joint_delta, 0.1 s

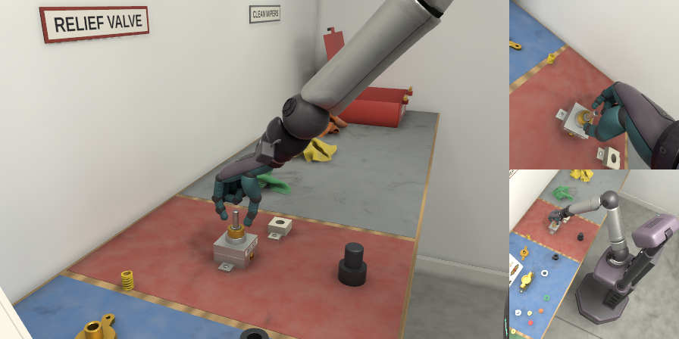R joints 23 35 17 105 31 3 -49, 603 -43 89, 5 0 -100, 99 11 5, 19, tips 15 23 124, 15 71 125, 7 43 73, -10 41 62, -22 40 58. Torso joints 699. Camera 201 579 461, 47 -81 -35, -86 -50 0

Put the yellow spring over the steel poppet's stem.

R463471460493502533522499t500500500i500501500m500500501r500500501l500500500
